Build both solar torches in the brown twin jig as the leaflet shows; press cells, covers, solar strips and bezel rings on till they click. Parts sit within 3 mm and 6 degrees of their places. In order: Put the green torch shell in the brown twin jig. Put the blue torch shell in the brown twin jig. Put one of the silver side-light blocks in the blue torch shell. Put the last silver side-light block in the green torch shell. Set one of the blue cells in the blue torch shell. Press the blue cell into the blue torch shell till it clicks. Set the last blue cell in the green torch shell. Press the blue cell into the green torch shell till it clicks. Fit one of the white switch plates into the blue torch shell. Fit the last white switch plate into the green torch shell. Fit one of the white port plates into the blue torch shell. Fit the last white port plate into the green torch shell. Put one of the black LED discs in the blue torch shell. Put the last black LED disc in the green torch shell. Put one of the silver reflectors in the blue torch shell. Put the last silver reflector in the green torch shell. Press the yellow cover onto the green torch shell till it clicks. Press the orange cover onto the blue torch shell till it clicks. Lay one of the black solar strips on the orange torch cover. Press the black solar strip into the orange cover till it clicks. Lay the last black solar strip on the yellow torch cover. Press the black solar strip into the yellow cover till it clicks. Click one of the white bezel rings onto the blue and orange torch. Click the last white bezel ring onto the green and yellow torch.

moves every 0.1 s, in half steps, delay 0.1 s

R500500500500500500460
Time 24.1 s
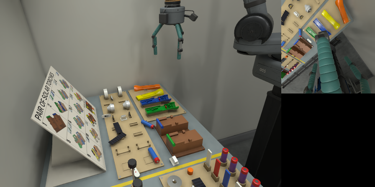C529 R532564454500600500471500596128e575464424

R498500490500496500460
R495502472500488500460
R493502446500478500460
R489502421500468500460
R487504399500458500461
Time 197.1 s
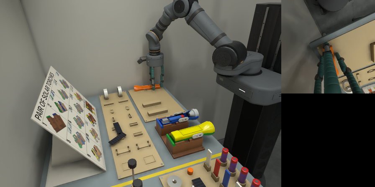C529 R517626503502600500556499417052e548515470

hold
hold
hold
hold
hold
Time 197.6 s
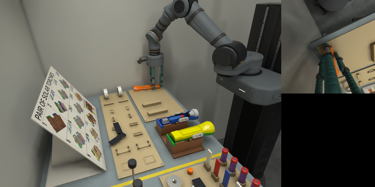C529 R517627503502600500556499417045e548515470

hold
R500494500
R502486498500498500500
R502476489500488500500
R500470478500478500500
R499472458500462500500
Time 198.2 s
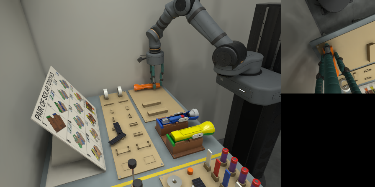C529 R518623501501600500561499421045e549513469

R501478441498446500500
R502482435498438500500
R503484433498436500500
R503484431500434498500
R503484429500434498500
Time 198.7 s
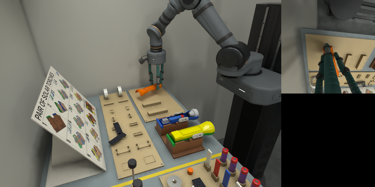C529 R518617485501600500593499463045e553507458

R501486429498434500500e515488455
R501486431498434500500e517492455
R503484433498434500500
R503484431498434498500
R501486431500436498500
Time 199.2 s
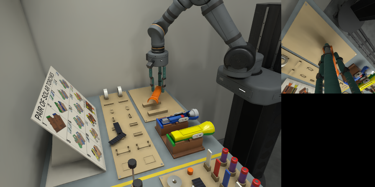C529 R519613466501600500596499526045e558503444

R501486431500436500500
R503484431498434500500
R503484431498434498500
R501486431498434498500
R501486431498434500500
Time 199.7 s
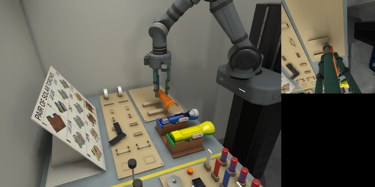C529 R519608447502600500562499578045e562499433

R503486431498434500500
R503486429500434500500
R501484429500434500500
R503484431498436498500
R503486433498436498500
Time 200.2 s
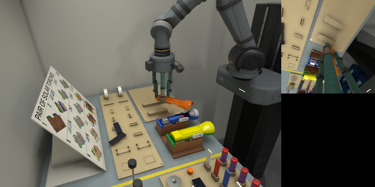C529 R519604427501600501503499600045e566497423

R501486431498434500500
R501484431498434500500
R503486431500436498500
R502496439500442500500
R501506447498450500500
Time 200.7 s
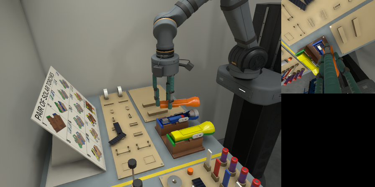C529 R520601409502600502444500583045e568496416

R500522465498466500500
R499536482498482500500
R501538492
R500526498500498500500
R502514500
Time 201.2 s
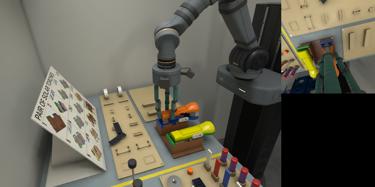C529 R520608402501600501427500568045e565499411

R500504500
hold
hold
R500500500498502500500
R500504500
R500508500498502502500
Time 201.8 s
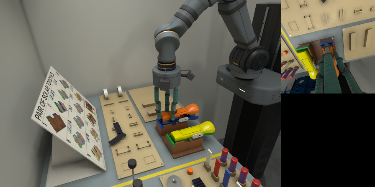C529 R520609402501600500427501569045e565499411

R500510500
R500508500
R500508500
R500510500
R500510500
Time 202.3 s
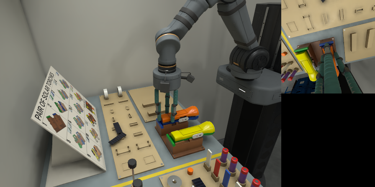C529 R520612402500600500428500569045e564500411

R500506500
hold
hold
R500504500498500502500
R500510500499500504500
